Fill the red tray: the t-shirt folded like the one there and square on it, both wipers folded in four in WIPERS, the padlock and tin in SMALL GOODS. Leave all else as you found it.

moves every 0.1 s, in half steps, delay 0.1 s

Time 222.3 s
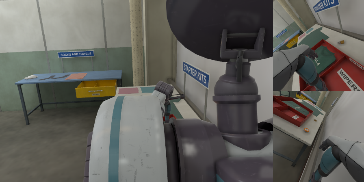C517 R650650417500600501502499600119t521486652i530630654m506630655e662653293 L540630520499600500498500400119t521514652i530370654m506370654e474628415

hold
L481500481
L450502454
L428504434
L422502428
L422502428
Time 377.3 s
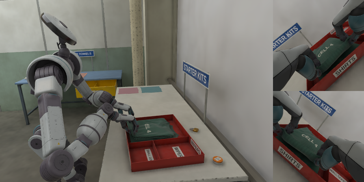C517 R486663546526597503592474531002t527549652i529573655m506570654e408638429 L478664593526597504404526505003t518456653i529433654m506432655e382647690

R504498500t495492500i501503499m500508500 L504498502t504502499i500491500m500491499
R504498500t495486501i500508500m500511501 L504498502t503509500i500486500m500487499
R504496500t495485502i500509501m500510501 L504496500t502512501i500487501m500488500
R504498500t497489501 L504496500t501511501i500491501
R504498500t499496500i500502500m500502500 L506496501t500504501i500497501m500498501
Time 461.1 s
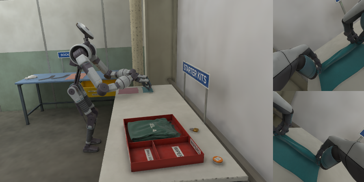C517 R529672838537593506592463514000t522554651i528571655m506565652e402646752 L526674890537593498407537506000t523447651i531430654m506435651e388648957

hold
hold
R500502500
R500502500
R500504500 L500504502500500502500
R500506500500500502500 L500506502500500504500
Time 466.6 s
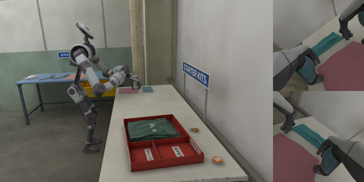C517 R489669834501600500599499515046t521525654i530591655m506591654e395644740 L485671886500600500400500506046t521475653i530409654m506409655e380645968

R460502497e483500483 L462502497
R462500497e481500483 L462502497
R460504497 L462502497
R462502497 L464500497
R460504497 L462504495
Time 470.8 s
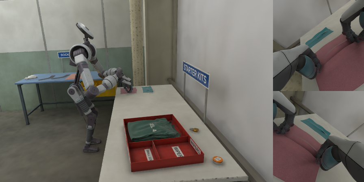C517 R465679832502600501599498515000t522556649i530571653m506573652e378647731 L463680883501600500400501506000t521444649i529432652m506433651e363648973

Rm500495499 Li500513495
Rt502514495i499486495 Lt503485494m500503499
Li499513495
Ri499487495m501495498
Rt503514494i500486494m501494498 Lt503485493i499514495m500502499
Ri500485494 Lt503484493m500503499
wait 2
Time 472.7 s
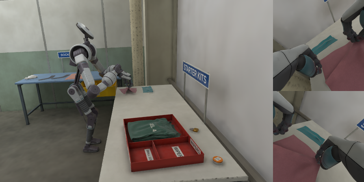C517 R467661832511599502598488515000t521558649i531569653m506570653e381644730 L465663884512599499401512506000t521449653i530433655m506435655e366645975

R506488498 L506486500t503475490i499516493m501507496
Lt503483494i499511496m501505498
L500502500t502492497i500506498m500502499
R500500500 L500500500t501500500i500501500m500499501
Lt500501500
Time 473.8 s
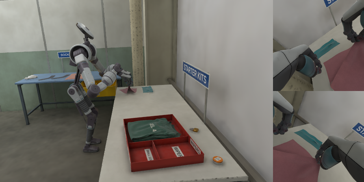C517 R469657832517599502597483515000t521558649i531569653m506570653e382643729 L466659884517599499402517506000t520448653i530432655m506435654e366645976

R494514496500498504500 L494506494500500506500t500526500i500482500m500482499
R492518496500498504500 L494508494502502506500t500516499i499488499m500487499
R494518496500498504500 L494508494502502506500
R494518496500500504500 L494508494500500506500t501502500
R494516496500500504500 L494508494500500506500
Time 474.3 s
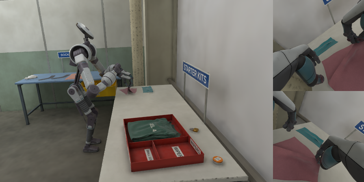C517 R467661831514599502598486516000t521558649i531569653m506570653e380643728 L465660882512599499401512507051t521478653i530407655m506407654e368645974

R494516496500500504500 L494508494500500506500
R494516496498498504500 L494508494502502506500
R492518498498498504500 L494508494502502506500
R492518498500498504500 L494508494500500506500
R492516498500500504500 L494508494500500506500
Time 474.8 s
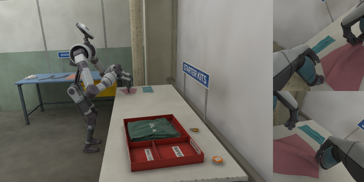C517 R465665830510599501598490517000t521558649i531569653m506570653e378643727 L463663881507600500401507507053t521479653i530406655m506406654e369646973

R494516496500500504500 L494506494500500506500
R494516496500498504500 L494506494500500506500
R494516496500498504500 L494508496502500504500
R494514498500500504500 L496506496502502504500
R496510498 L498504498
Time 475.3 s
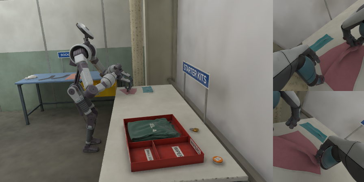C517 R464669829507600501598493518000t521558649i531569653m506570653e376643726 L461664879502600499400502507053t521479653i530406655m506406654e370647971

L498502498500500502500
R500502500
hold
hold
L502506498
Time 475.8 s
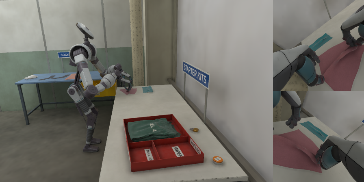C517 R463671828505600501598495518000t521558649i531569653m506570653e376644726 L461665879500600500400500508053t521479653i530406655m506406654e370647970

L502512494
L502518488500498500500
L502524486500496500500
L502528488500496500500
L500530492500496500500
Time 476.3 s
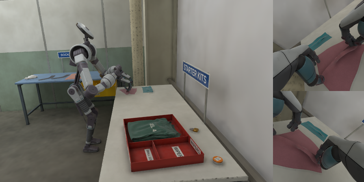C517 R463671828505600501598495518000t521558649i531569653m506570653e376644726 L461670876500600500400500506053t521479653i530406655m506406654e370649968

L500530496
L500530498
L500530500e490500504
L500528500e492500506
L500524500
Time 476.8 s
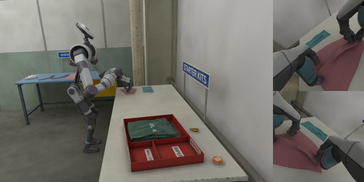C517 R463671828505600501598495518000t521558649i531569653m506570653e376644726 L461677876500600500400500505053t521479653i530405655m506406654e367651966

L500518500
L500508500
Lt500499500
hold
hold
Lt500498501i500503500m500501501
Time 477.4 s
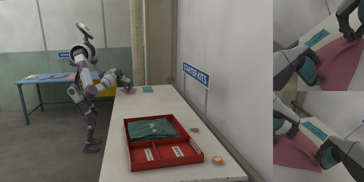C517 R463671828505600501598495518000t521558649i531569653m506570653e376644726 L461679876500600500400500505053t521479653i530406655m506406654e367651967

Lt500495500i500504499m500501500
Lt501485498i500510498m500504499
Lt502474495i500516497m500508498
Lt502474494i500516497m500509498
Lt502481495i499513497m500509498
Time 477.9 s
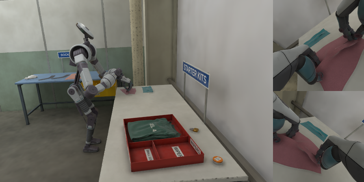C517 R463671828505600501598495518000t521558649i531569653m506570653e376644726 L461680875500600500400500505026t522461651i530418653m506412653e367651967

Lt501493499i500506499m500506500
Lt499504502i500500501m500503501
Lt499509504i500496502m500500502
Li500496502
Lt499509503i500494502m500497502
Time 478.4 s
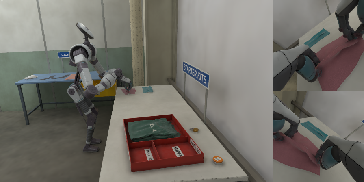C517 R463671828505600501598494518000t521558649i531569653m506570653e376644726 L461680876501600500400501505013t522455650i530425652m506420652e366651967

Lt499512503i500492502m500496502
Lt499512502i500492501m500496501
Lt500512502i500493501m500496501
Lt500510501i500495501m500497501
Lt500509501m500497501
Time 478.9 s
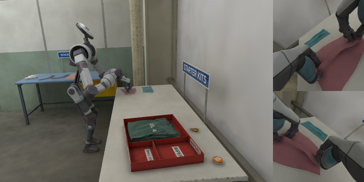C517 R463671828505600501598495518000t521558649i531569653m506570653e376644726 L461680875501600500400501505028t521465652i530416654m506416654e367651967

Lt500508501
Lt500499501i500503500m500502500
Lt501491499i500506499
Lt502480496i500512497m500506498
Lt503472492i500517495m500509497
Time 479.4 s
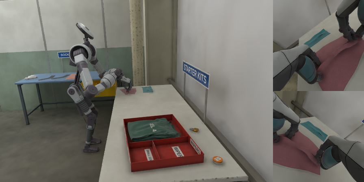C517 R463671828505600501598495518000t521558649i531569653m506570653e376644726 L461679875500600500400500505033t521469653i530416655m506416654e367651967

Lt502477492i500514495m500508497
Lt501485495i500510497m500506499
Lt501492498m500504500
hold
Lt501490497i500510498m500504500
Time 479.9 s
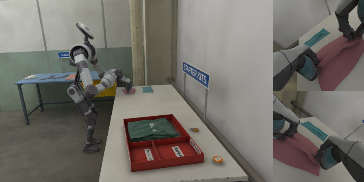C517 R463671828505600501598495518000t521558649i531569653m506570653e376644726 L461680876500600500400500505000t523447648i530428652m506426651e366651967

Lt501489496i499511497m500504500
Lt501488495i499512496m500504499
L500504500t501486495i499513496m500504499
Li500514496
R500500500 Lt502485495
Lt502484494i500515495m500504499
Lt502483493
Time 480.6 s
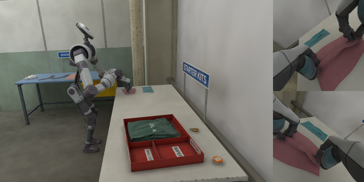C517 R463671828505600501598495518000t521558649i531569653m506570653e376644726 L461680876501600500400501505000t523447650i530429653m506431651e366651967

Li499516494m501504499
hold
Lt501482493
Lm500504499
hold
Li500517494
hold
Lt502481492m500505498
Li499517493
R502496500500498500500 L500500500500500500500
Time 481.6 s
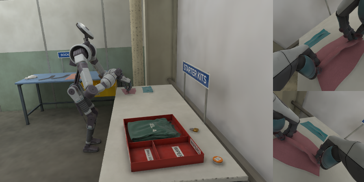C517 R463671828505600501598495518000t521558649i531569653m506570653e376644726 L461680876501600500400501505000t523448651i531429654m506433652e366651967

R502490500500498498500e508492494 L500492500500502498500
R506480502e510490494 L502480500500502496500
R506474504500498496500 L502468502500504494500
R508470504502498494500 L502462502500504494500
R508474504502498494500 L502464502500504494500
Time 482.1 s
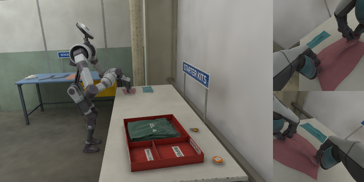C517 R464667829507600501598493519000t521558649i531569653m506570653e378642725 L462676876504600500400504506000t523448651i530429654m506434652e367650968

R510472504502498494500 L506464502498504494500
R512472504500500492500 L508464502498504494500
R514474504500500490500 L508464504498502492500
R514476504502500490500 L510464504498502490500
R514476502502500492500 L512466504498502488500
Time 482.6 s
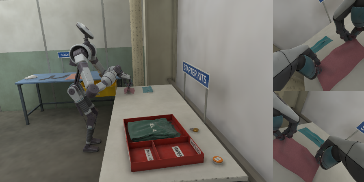C517 R467660830514599503597486520000t521558649i531569653m506570653e380642726 L464666877510600499401510509000t523447651i530429654m506434652e368648970

R514476504502500492500 L514468504500500488500e508490512
R516476505502500490500 L516470505500500490500e508490510
R518478505502500490500 L518470505498500490500e506494508
R520478505502500490500 L520472505498502488500i499518493
R518480505500500492500 L520474507498502488500
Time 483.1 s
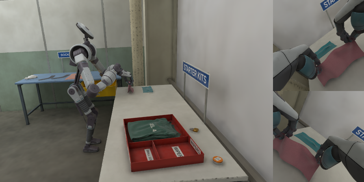C517 R472653831522597505595477519000t521558649i531569653m506570653e381641726 L468657878520598498403520510000t523447650i530429654m506434652e370646972

R520478505500500492500 L524472507498500490500
R522480505502500492500 L524474507498500490500
R524484505502500492500 L526476507498500490500t501480492
R522484505502500490500e510496502 L526478507498500490500
R518486503 L522482505498500490500
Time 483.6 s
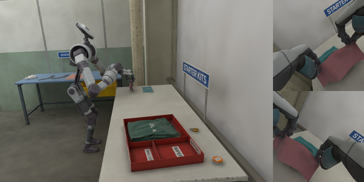C517 R477648833529595506593470519000t521558649i531569653m506570653e384642728 L474650879529596497405529510000t523447651i530429654m506434652e371644974

R514490500500500494500 L516488505m501505499
R510494502 L508492502500500496500m501505498
hold
L500500500t501480491i499519492
hold
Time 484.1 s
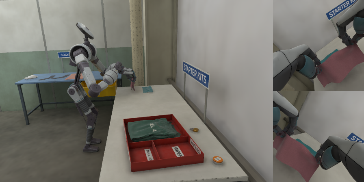C517 R481645833533594507592466519000t521558649i531569653m506570653e385641728 L478647880534594496407534510000t523447651i530429655m506434653e372644974

hold
hold
hold
hold
hold
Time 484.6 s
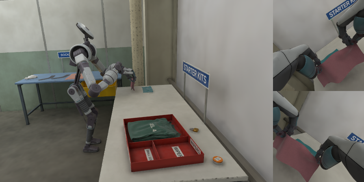C517 R481646833534594507592466519000t521558649i531569653m506570653e385641728 L478647880534594496407534510000t523447651i531429655m507434652e372644974

hold
R506504498502500498500 L506504500500502498500
R514508498502500496500 L514508502500502496500
R522514499502500492500 L522514503498500492500
R524520499502500488500 L526520503498498488500
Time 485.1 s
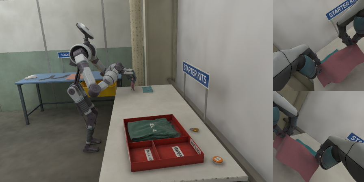C517 R482646833535594507592465519000t521558649i531569653m506570653e385641728 L480648880535593496407536511000t523447651i531429655m507434652e371644974

R516528499502500486500 L516526503499500484500
R504528498503500484500 L504526502499500484500e464508505
R484522497502500488500 L484524501498500490500
R470518497 L470516499
R464514499500500498500 L464516497500500498500
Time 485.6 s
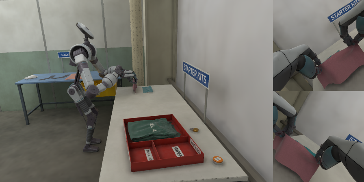C517 R485652833545589509587454518000t521558649i531569653m506570653e377644728 L483653881545589495412546510000t523447651i531429655m507434652e364646974

R464512499500500498500e472504489 L464514499500500498500
R464514499e472502489 L464514499
R466516499e472504491 L466514499
R466514499e472504493 L466514497
R464516499e472504493 L464516497500500500500
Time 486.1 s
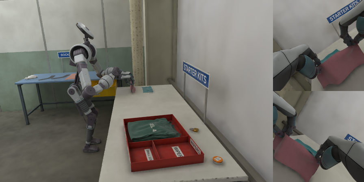C517 R476656832546588510586453518000t521558649i531569653m506570653e369646725 L473657881547588495412547510000t523447651i531429655m507434652e355648976

R464514499e472502491 L464514499
R466514497e472502493 L466516499
R466516499e472502493 L466516499
R466516499e472500493 L466516499
R468518499 L468518499500500502500
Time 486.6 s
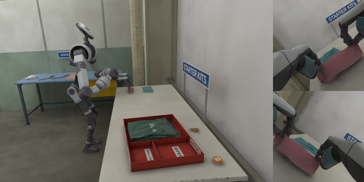C517 R467659832546588510587453518000t521558649i531569653m506570653e361646723 L465661880547588494412547510000t523447651i531429655m507434652e347648977

R468520499500500502500 L470518499
R470522499498500504500 L470522499500500504500
R470522499498500504500 L470522497502500504500
R470522499 L470522497e478498503
R470524499500500504500 L470522499500500504500e478496505
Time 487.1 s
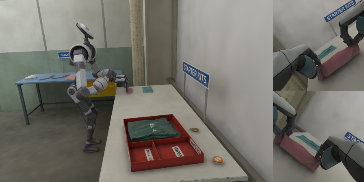C517 R458665832544589509587455518000t521558649i531569653m506570653e355647722 L455666880545589495411545510000t523447651i531429655m507434652e339648978

R472522499500500506500 L470524499500500506500e480496505
R472524499498500506500 L472524499500500506500e484498501
R474526499498500508500 L474526499502500508500e486498502
R476526499498500508500 L476526499502500508500e488500502
R480520499500500506500 L482520497502500506500e492498500
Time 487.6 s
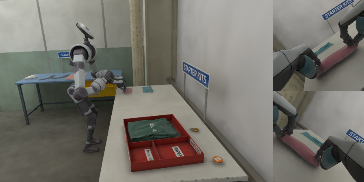C517 R451671831541591508589458518000t521558649i531569653m506570653e349647721 L448672879541591495410541510000t523447651i531429655m507434652e334648979

R484516499500500504500 L486516500500500506500e494500500
R492506500 L494506500e496500500
R498504500500500502500 Le498500502
L500500500
hold
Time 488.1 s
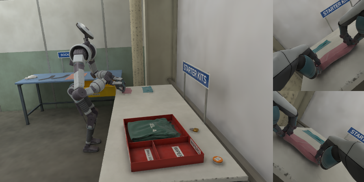C517 R447675831537593508591462519000t521558649i531569653m506570653e347646720 L444676879537593495408537511000t523447651i531429655m507434652e333648979

hold
hold
R498500500498500508500t503511495i499488495m500496498 L498498500502500506500t501483493i498516493m500503498
R496500500498500514500t501496501i499499499m500503500 L496498500502500512500t499498498i498505497m499494500
R496498502497500516500t500479504i500511501m500511501 L498500500501500516500t498515502i499492500m499485502
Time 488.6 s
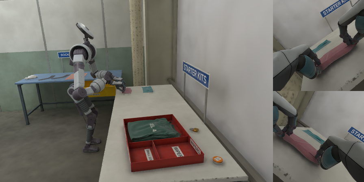C517 R447675831535593507592464519000t521558649i531569653m506570653e348646720 L444676879535593496407536511000t523447651i531429655m506434652e333647979

R496500502495500518500t500476504i500514501m500514502 L498500500501500518500t498522503i499487500m500485502
R496500500495500518500t500478503i500514501 L496498500503500518500t499523503i500486501m500486502
R494500500497500518500e532498503 L494498500503500518500t500512501i500492500m500494500
R494498500497500516500 L494500498501500518500t500503500i500498500m500497500
R496498500495500516500 L496498498501500516500
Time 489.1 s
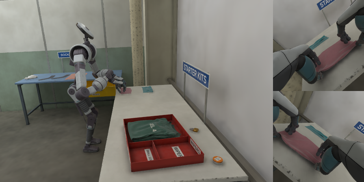C517 R445675831522597505596478520029t521534653i530583654m506584655e355647722 L442676879522597498403522511031t521468653i530416654m506417654e340648978

R496498500495500518500 L496498498501500516500
R494500500497500518500t500498500i500501500m500502500 L494500500501500516500e530498497
R482500499498500514500t500497500i500503500m500503500 L482500499502500514500
R472496499498500510500 L472496499502500510500
R470480501498500510500 L470480499502500510500
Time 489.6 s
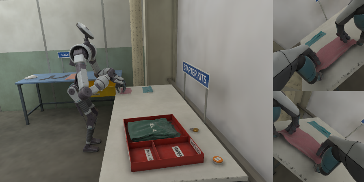C517 R442675831506600501598494520035t521530653i530586654m506586655e361647724 L439676879507600499401507511032t521468653i530416654m506416654e347648977

R480462501498500510500 L480462501502500510500
R510452504 L508452504
R538450505500502502500e553496518 L536452509
R558460506 L558460510500500502500
R568472504 L570472508500498502500
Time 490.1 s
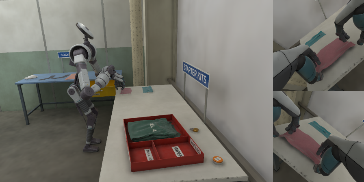C517 R441666831500600500598499520038t521529653i530587654m506587655e368647726 L438667880501600500401501511032t521468653i530416654m506416654e352648976

R574482504 L574484506
R576486504500502500500 L574486506e554494488
R574492506 L576490508e550492490
R576496504 L576494508500498498500e546494487
R576498504 L576498508
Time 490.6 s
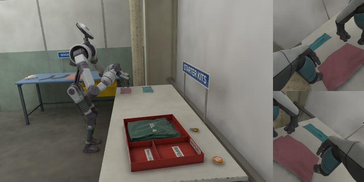C517 R460661833500600500598500518038t521529653i530587654m506587655e381647733 L457662882500600500401499510032t521468653i530416654m506416654e367647972

R576498504500502500500 L576498508
R574500504 L576500506
R576500504e539490521 L576500506
R576502504e539488519 L574502508500498500500
R574502506e537490523 L576500506
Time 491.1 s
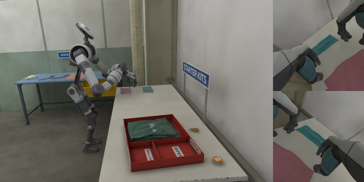C517 R480661834499600500598501518038t521529653i530587654m506587655e393645740 L477662884500600500400499509032t521468653i530416654m506416654e379646968

R574504504500502498500e535492525 L576502506500498498500
R576502504e535490525 L576502508
R574504504e535490527 L574504506
R574506504e535490527 L574504506
R574508506502502498500e535488529 L574506506500498498500
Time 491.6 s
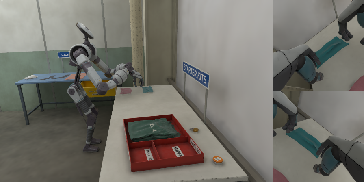C517 R500661835499600499599501517039t521529653i530587654m506587655e403642747 L497663886499600500400499508032t521468653i530416654m506416654e390643962

R574508504 L576506506
R574508504 L576508504
R574512504 L574512504
R574514504500502498500 L574512504500498498500
R572514504 L572512504
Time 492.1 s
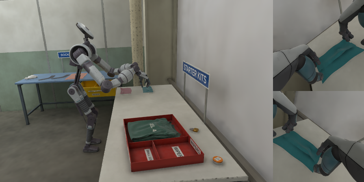C517 R518663836499600500599501516039t521529653i530587654m506587655e413638755 L515665887499600500400499507032t521468653i530416654m506416654e402640954

R558512504 L558512504
R542510501 L542510503
R520506503 L520504501
L506500500
hold
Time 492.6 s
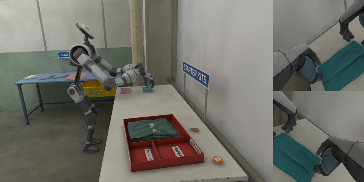C517 R534666837499600500599501515039t521529653i530587654m506587655e420635763 L531668888499600500400499506032t521468653i530416654m506416654e409637948

hold
R500506498 L500506500
R500514498 L500512500
R500522500 L500522500
R500526502 L502526500e498502502
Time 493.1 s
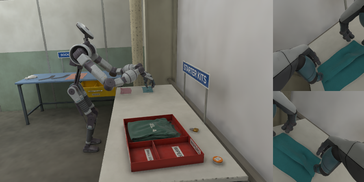C517 R534668837500600500599500515039t521529653i530587654m506587655e419636762 L531669888500600500400500506032t521468653i530416654m506416654e408637948

R500530500 L502528500500500502500
R500530500 L502528500
R500528500 L500528500
R500528500e496502500 L500528500
R500524500e498502498 L500524500
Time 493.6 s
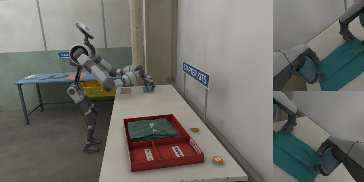C517 R534674838500600500599500515039t521529653i530587654m506587655e418638763 L531675888499600500400499507032t521468653i530416654m506416654e408639948

R502514500 L500516500
R500510500 L498512500
hold
hold
Rt500500501
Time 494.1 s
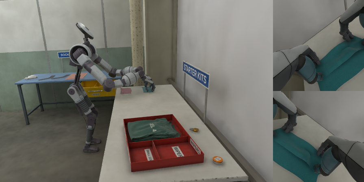C517 R534678838500600500599500515038t521529653i530587654m506587654e417638763 L531679888499600500400499507031t521468653i530416654m506416654e407639947

hold
R500506500 Lt501501500
R500508500t501499500
Lt501502501m500500501
L502504500
Rm499500500
hold
Rt501496500i500502500m499502500 L500506500t501503500i500499500m500498500
R498508498t501495500m500503500 L498506500t501505500i500497500m500496500
R496508498t501495501 L496506500t501504500i500499500m500497500
R494508498t501492501i499504500m500506500 L494506502t501508500i500496500m500494500
